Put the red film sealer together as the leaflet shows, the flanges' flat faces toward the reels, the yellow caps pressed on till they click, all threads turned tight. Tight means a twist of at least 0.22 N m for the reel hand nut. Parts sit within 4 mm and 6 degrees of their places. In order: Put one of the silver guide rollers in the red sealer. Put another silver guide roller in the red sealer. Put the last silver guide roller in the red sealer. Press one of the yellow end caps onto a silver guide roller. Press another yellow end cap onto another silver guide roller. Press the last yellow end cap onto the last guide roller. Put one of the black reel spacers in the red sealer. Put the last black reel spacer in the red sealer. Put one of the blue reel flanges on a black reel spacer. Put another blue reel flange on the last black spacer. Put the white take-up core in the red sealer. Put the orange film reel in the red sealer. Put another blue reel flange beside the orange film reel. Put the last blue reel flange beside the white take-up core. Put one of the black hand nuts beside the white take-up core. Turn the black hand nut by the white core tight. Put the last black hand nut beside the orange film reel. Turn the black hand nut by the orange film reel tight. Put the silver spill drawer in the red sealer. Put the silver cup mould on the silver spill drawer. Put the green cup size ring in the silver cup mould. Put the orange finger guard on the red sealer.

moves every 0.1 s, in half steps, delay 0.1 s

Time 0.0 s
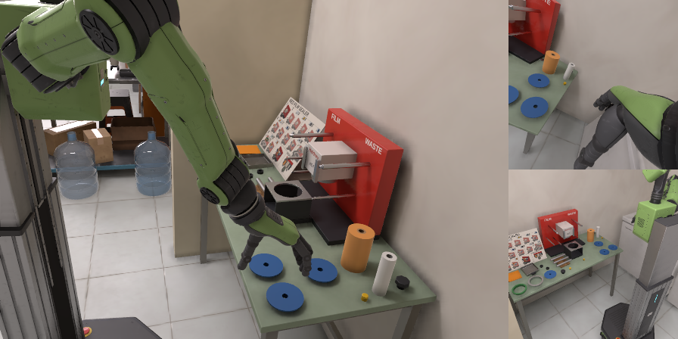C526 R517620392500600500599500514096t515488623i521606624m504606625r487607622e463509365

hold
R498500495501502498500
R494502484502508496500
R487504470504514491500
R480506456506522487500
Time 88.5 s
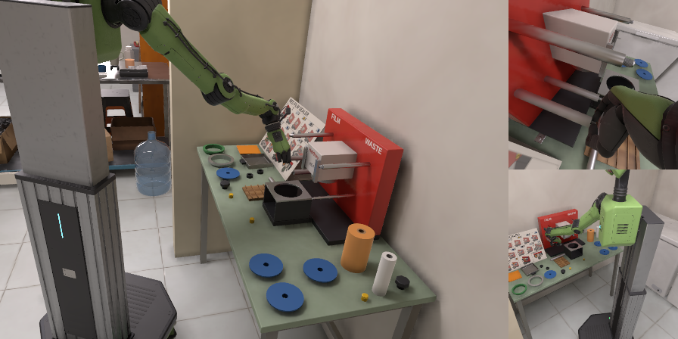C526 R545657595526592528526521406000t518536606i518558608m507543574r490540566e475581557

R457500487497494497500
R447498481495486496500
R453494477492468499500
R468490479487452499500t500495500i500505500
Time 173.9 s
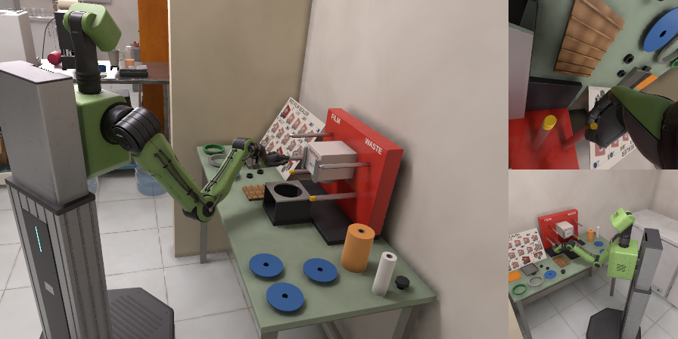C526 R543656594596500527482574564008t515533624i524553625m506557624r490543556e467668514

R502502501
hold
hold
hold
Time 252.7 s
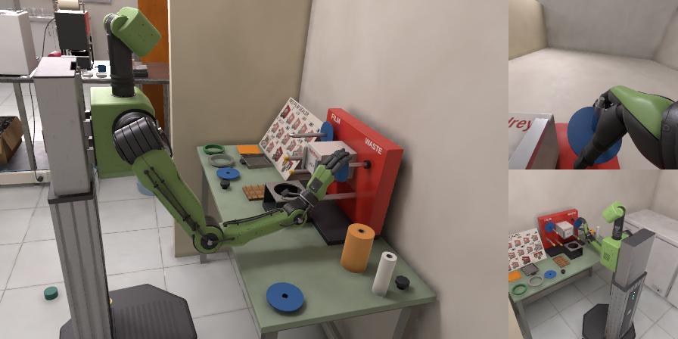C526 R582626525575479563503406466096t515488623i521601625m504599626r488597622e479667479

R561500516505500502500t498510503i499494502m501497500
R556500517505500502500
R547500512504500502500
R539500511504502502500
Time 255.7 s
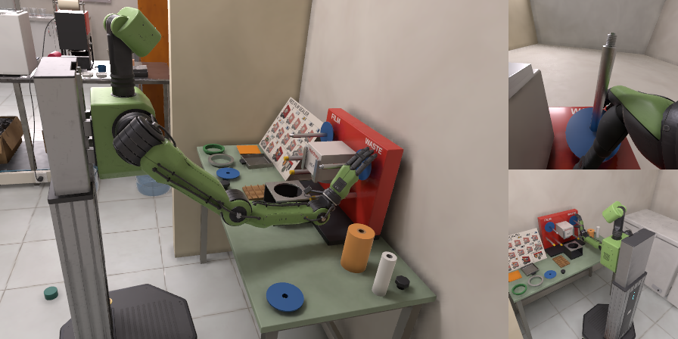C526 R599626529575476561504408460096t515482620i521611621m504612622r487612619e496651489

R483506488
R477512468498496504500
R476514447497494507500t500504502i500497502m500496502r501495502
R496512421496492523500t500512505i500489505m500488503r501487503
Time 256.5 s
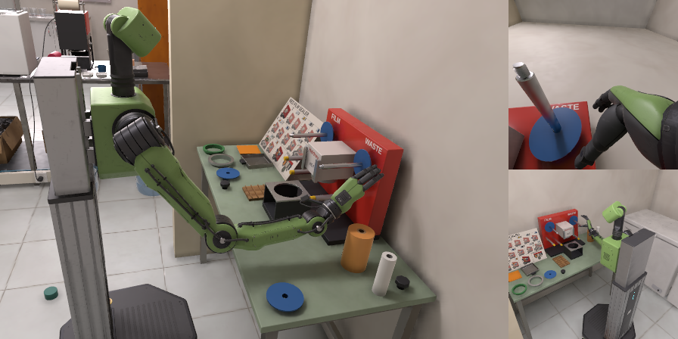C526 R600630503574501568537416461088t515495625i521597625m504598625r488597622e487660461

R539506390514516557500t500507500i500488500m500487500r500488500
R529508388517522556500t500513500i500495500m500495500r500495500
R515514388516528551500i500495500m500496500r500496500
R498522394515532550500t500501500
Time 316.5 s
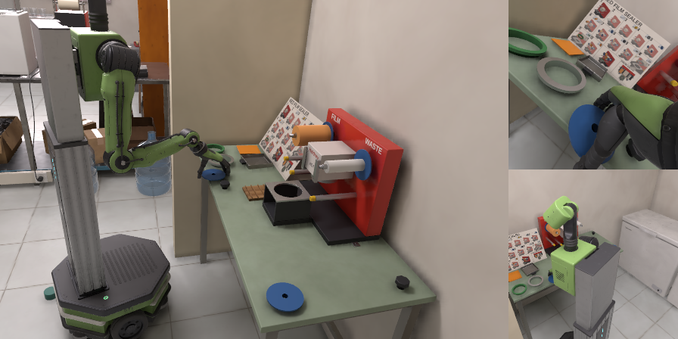C526 R470689615505600503590495543096t515481619i521610622m504611623r487610620e388650557

hold
Rr501501500
R500494500
R498482499
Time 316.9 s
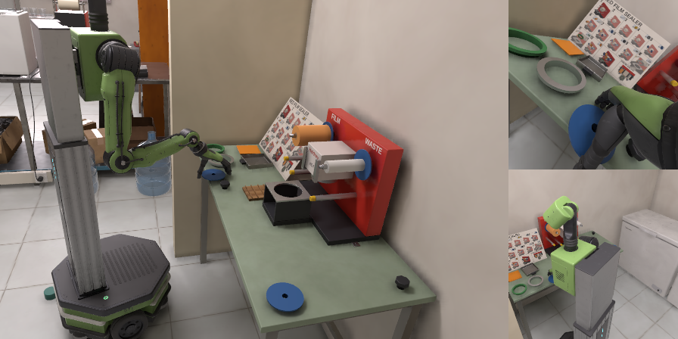C526 R470689615505600503590495543096t515482620i522612621m504612622r487613618e388650557

R494468499502498496500
R486456496503494488500
R480468495507488479500
R476496496511484470500
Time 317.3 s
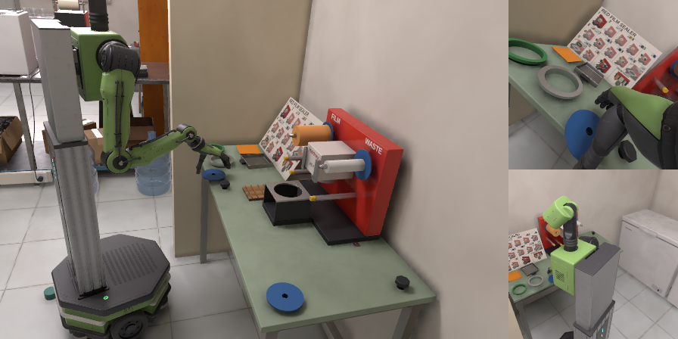C526 R468681614513599506587485547096t515482620i522612621m504612622r488613618e384649554

R475518493514482465500
R475524491514482465500
R475522491514484465500
R474520488515486463500
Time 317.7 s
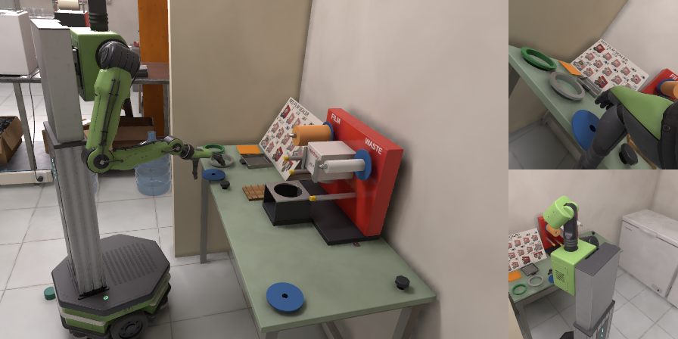C526 R463685613537591518573459555096t515482620i522612621m504613622r488613618e371644545

R472516483515486463500
R472512479514488460500
R471510476514488460500
R468506473514490460500
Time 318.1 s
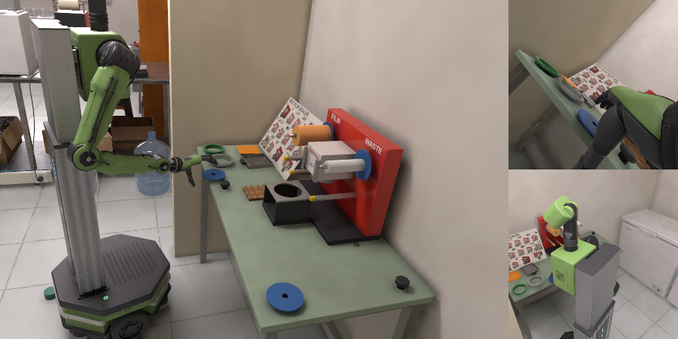C526 R458687609559574531552435556096t515482620i522612621m504613622r488613618e364640539

R464502468514490460500
R462500463513492462500
R464496462512492464500
R469494466512494468500
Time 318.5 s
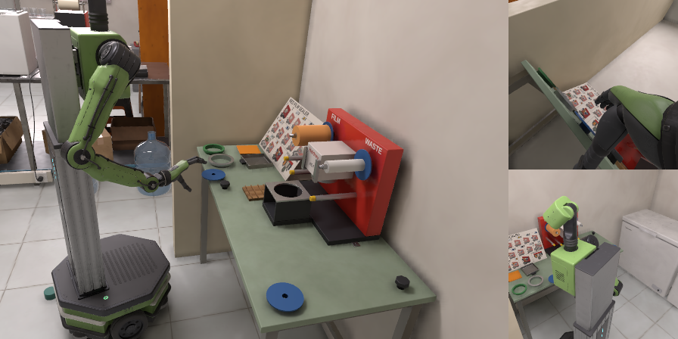C526 R450687602575551542527419551096t515482620i522612621m504613622r488613618e362637535

R478496477508496477500
hold
hold
R502500501
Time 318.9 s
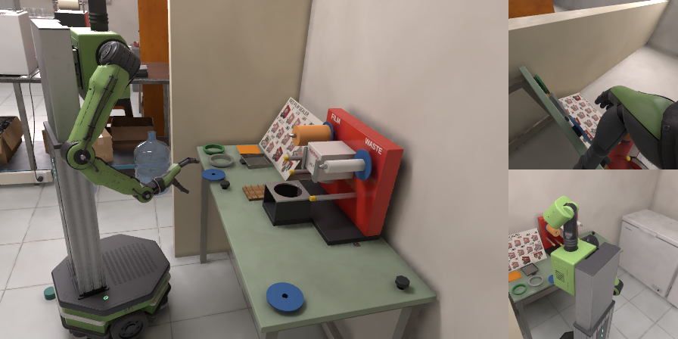C526 R447686599579542544518415549096t515482620i522612621m504613622r488613618e363637535

R500500500
Ri500499500
Rt500501500i500498501m501499500r500492502
Rt500503501i501496502m501497501r500459499
Rt500505503i502495503m502495503r501433473
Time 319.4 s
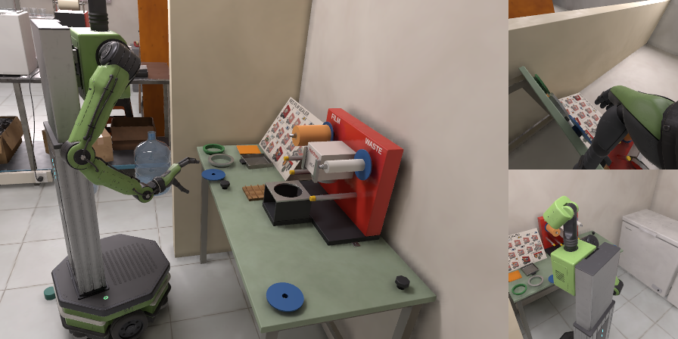C526 R448686599579542545518415549096t515483620i522611622m504612622r488606620e363637535

Rm502495503r502443454
Rr502474454
hold
hold
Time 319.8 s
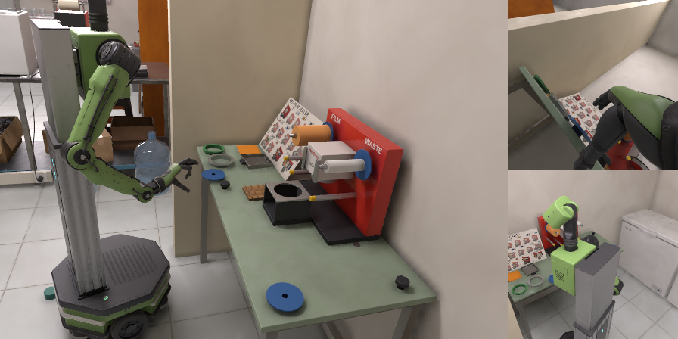C526 R447686599579542545518415549096t515487623i523606624m506607625r490540572e363637535

Rr500500497
R506500496505498498500t500513501i500492501m500492499r500500498
R518502489514492493500t500517501i500488501m500488499
R527506484525490489500t500514501i500487501m500488500
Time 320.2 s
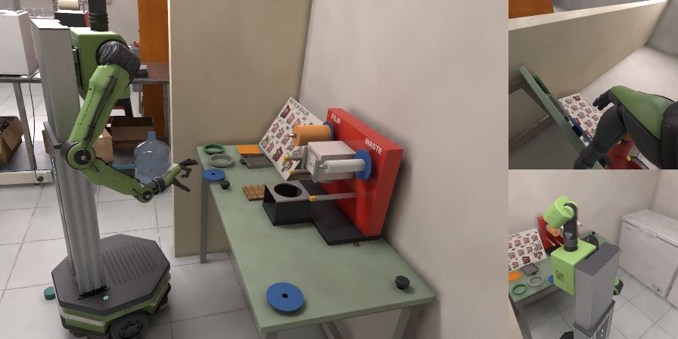C526 R448686598579539547516413546090t515496624i523600625m506601625r490540566e366638535

R530510487534490489500t500513500i500488500m500487501
R527512494538490489500t500514500i500489500m500487501
R522508501538490489500t500512500i500490500m500488500
R513504506535492490500t500511500i500489500m500488500
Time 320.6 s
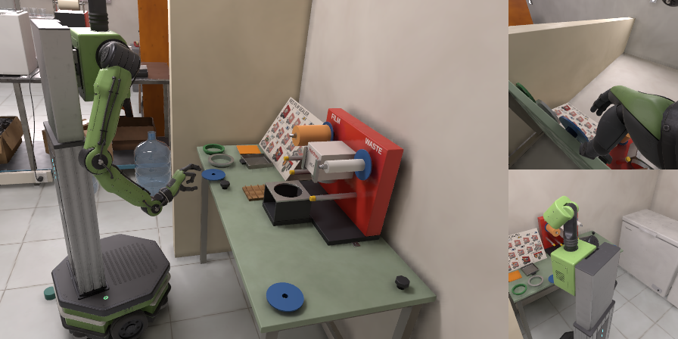C526 R454687596577519561505403524056t515514624i523584626m506584626r490540566e381646543

R506502507530492492500t500509500i500488500m500487500
R502500505522494495500t500509500i500488500m500487500
R500498504512496497500t500500499i500498500m500498500
R499498502505498498500t500505499i500496499m500497499r500500498
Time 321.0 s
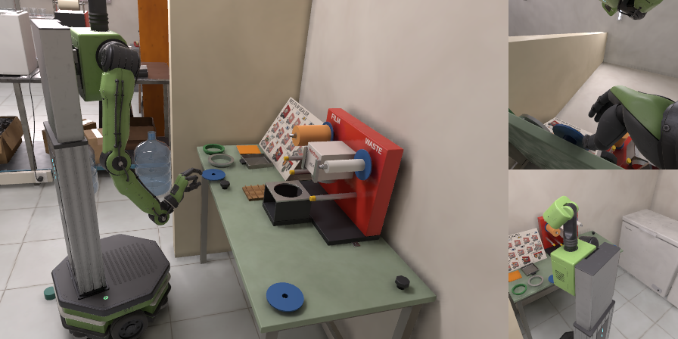C526 R455686597574501567498400504029t515525625i523570626m506569626r490540566e389649552

R500500500503500499500t500503500i500495500m500497500r499500500
R500500500t500502501r500500501
Rt500499500i501500500m500499500r500500501
Rt500505499i500498499m500496499r500500499
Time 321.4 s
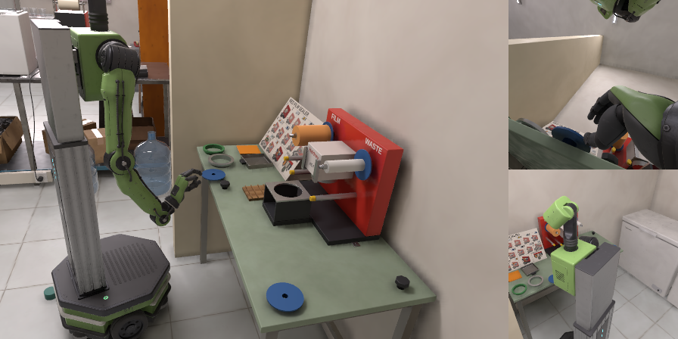C526 R455686597574499567497400502024t515527624i523566626m506566626r490540566e390649553

Rt500502500i500499500m500499500r500499500
Rr500500501
Rr500500501
hold
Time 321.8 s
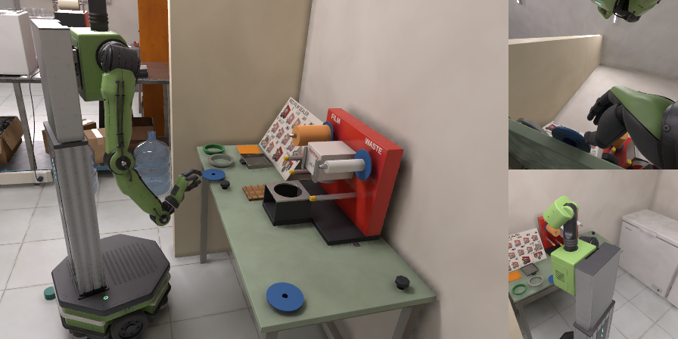C526 R455686598574500567497400502021t515529624i524565626m506565626r490540567e390649553

hold
R496510518503504503500
R498518534505506504500
R509514535503506503500
R520508524
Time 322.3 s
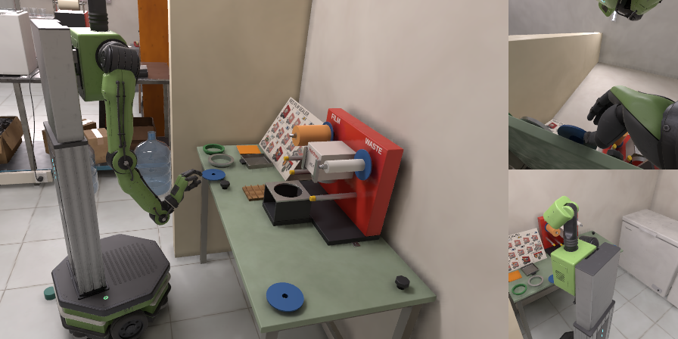C526 R456689603576500565500400500021t515528624i524565626m506565626r490540567e392651559

R523504513
R521500507
R512500503500500500500
hold
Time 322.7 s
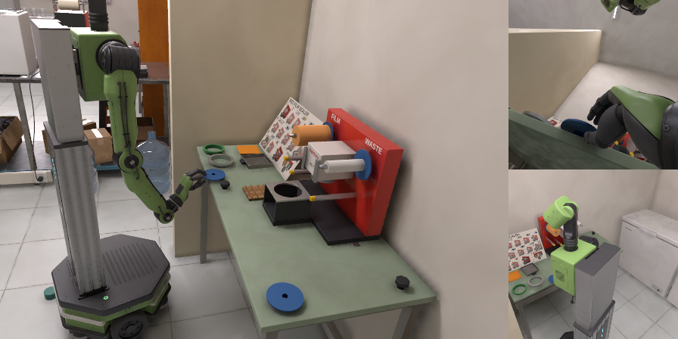C526 R460689605577500564500400500021t515528624i524565626m506565626r490540567e396651561

hold
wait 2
Rt500504500i500495500m500495500
Rt500505500i500494500
Rt500505500i500494500m500494500
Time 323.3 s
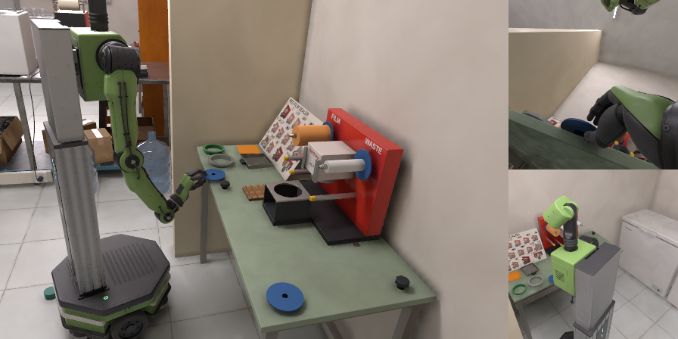C526 R460689605577500564500400500015t515531624i524561626m506561626r490540567e396651561

Rt500505500i500494500m500494500
Rt500504500i500494500m500494500
Rt500505500i500494500m500494500
Rt500505500i500494500m500495500
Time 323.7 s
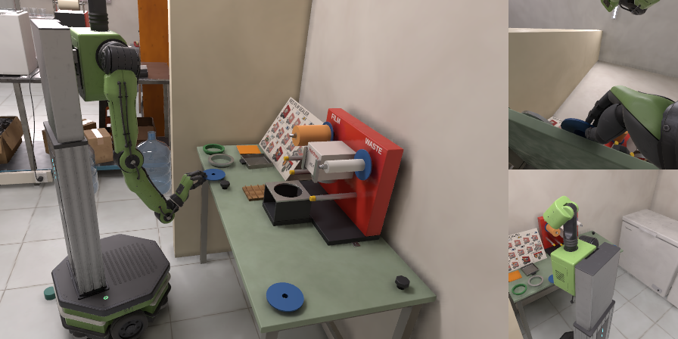C526 R460689605577500564500400500003t515537625i524554626m506554626r490540567e396651561

Rt500501499i500498499m500498499
Rt500507497i499495498m499496497r500500498
Rt501514495i498493497m499494496r500500497
Rt502518493i498492496m499493496r500500497
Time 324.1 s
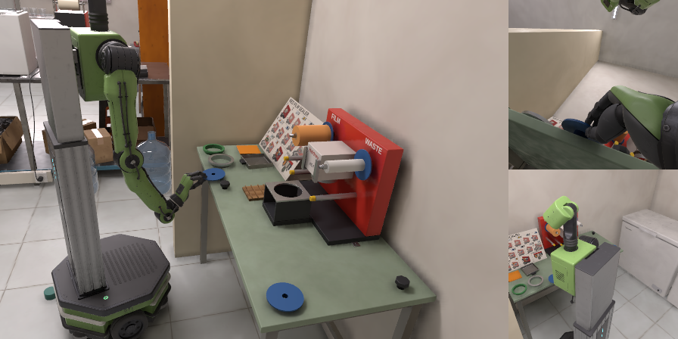C526 R460689605577500564500400500000t515537624i524552626m506553625r490540565e396651561

Rr500500497
Ri497492497m500492497r500500497
Rt502516494i497491497m500492496r500500497
Rr500500497
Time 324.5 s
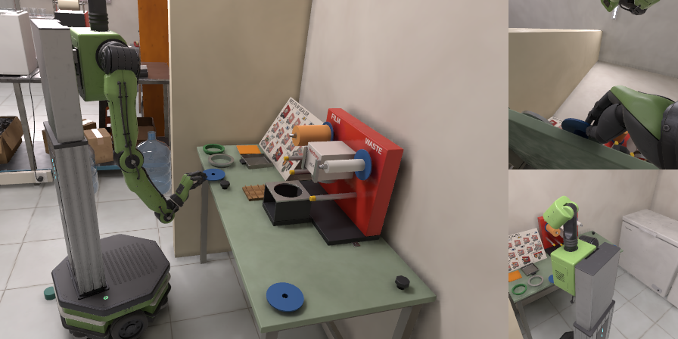C526 R460689605577500564500400500000t515539624i523553626m507553625r490540561e396651561

R500498500
R501490498500498500500r500501497
R503478499498498499500
R508462501496496498500
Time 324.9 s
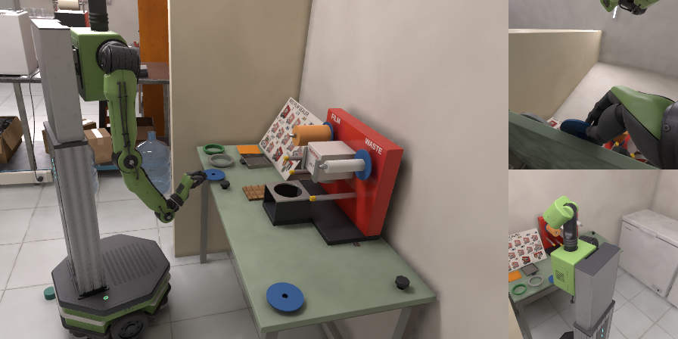C526 R460687605576500565500400501000t515539624i524553626m507553625r490541557e393651559

R514450508494496499500r500501499
R533442524489498504500
R553440539484500510500
R562444548481502513500r500501499
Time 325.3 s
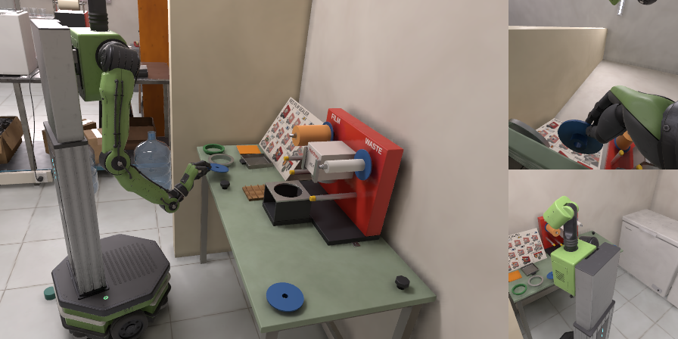C526 R467675609575508566503400509000t515539624i524553626m507553625r490542556e386648549

R562448552481506513500
R562450552480506515500
R560450551479508517500
R557450550479510517500
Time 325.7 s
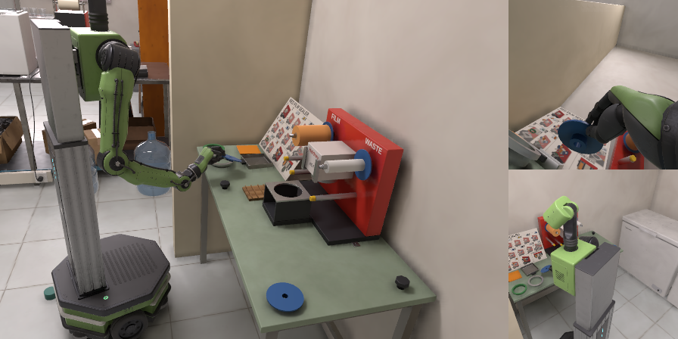C526 R481665620575527560516404523000t515539624i524553626m507553625r490543556e387648548

R552452545481510518500
R548450544480510520500
R544452539480510520500
R540452538480510520500
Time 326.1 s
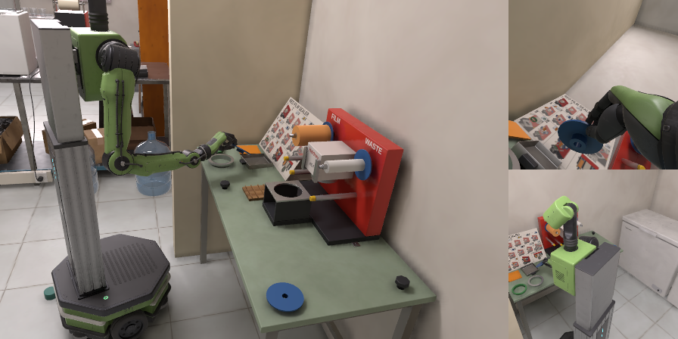C526 R491655629574546549531412535000t515539624i524553626m507553625r490543556e391649552

R535452535482510520500
R529452533482510520500
R524454530484508521500
R518460528487506518500
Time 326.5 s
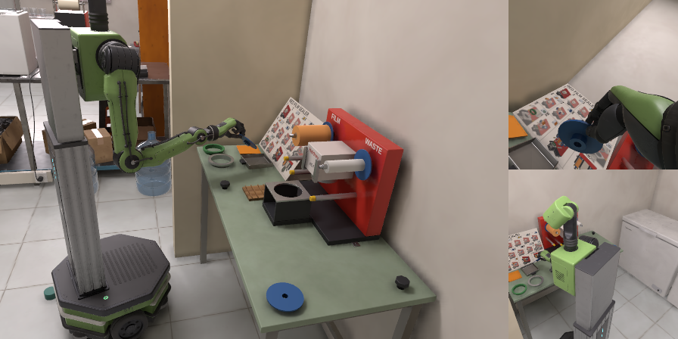C526 R498646635569563537547423543000t515539624i524553626m507553625r490543556e398651562

R512468521489504515500
R506482511494502508500
hold
hold
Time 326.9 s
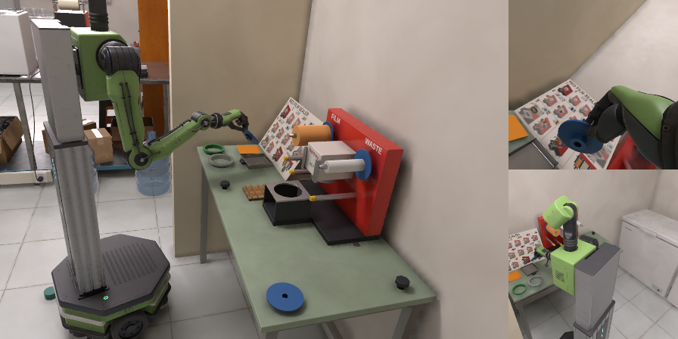C526 R499642638565569532553429546000t515539624i524553626m507553625r490543556e402651569

B500500499
B500500491
B500500475
R499498497 B500500457
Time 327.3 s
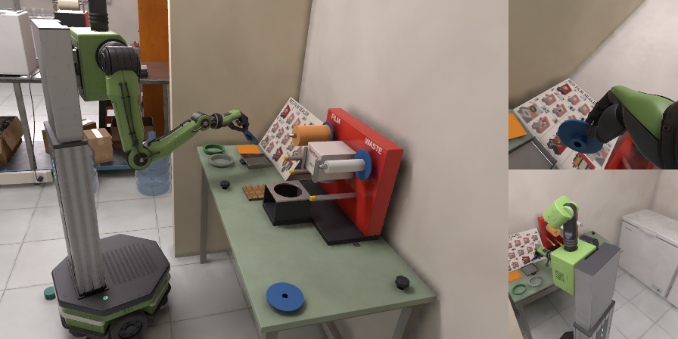C526 R501642633566569530555429544000t515539624i524553626m507553625r490543556e401651567

R500498496 B500500444
B500500437
B500500434
B500500436
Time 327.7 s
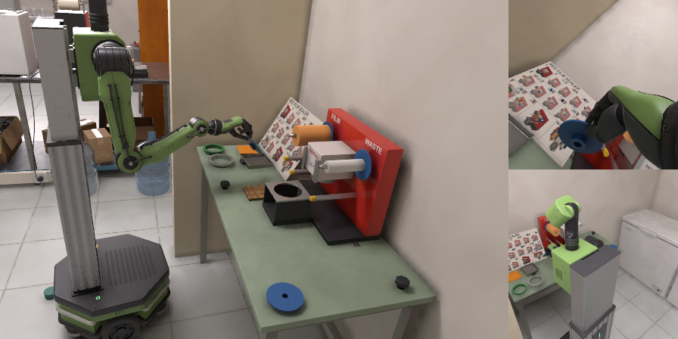C526 R504641606570569518562429533000t515539624i524553626m507553625r490543556e394651558

B500500444
B500500456
B500500472
R501500503
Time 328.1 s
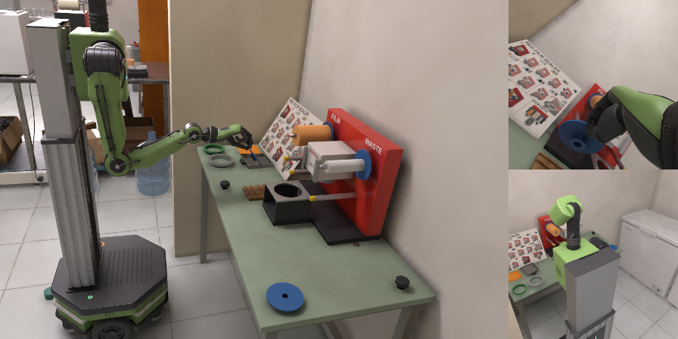C526 R504641585572569508566429525000t515539624i524553626m507553625r490543556e388651553

R500500504
hold
hold
hold
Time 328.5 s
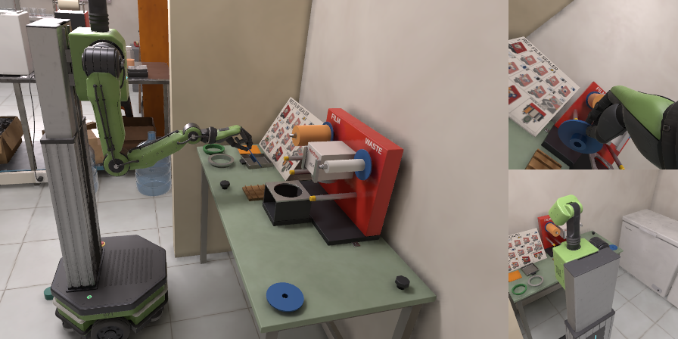C526 R504642585572569508566429525000t515539624i524553626m507553625r490543556e388651554

R504498500499500502500
R529492498497502512500
R558482498492506523500
R579470494490508533500
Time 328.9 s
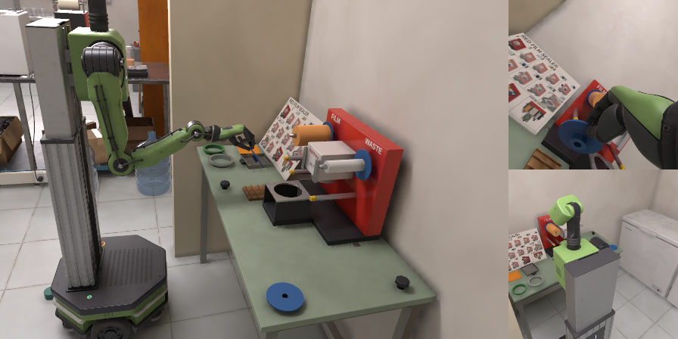C526 R510640585566575504572435525000t515539624i524553626m507553625r490543556e398650556

R589458492489510539500
R588442489487510543500
R582430489488510547500
R574420496489506550500
